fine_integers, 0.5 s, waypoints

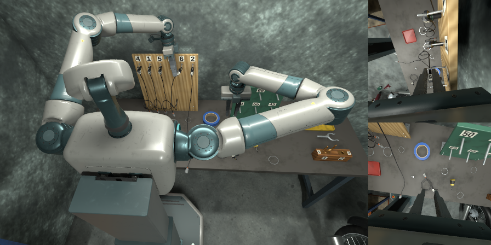R 404 -388 306, 0 0 -100, 0 -100 0, 30. L 624 -91 379, -14 -13 -98, 99 -1 -14, 14. Base. Camera -282 -230 1131, 60 7 -80, 6 -100 -5
40420,-38828,30641,-31398,-12,-32,3024,62428,-9057,37923,-22014,-22072,2994,1411,0,0,0

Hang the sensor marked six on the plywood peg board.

40429,-38834,30635,-31404,-12,-35,3024,63570,-9254,37394,-23463,-23165,2481,22,-1,11,2
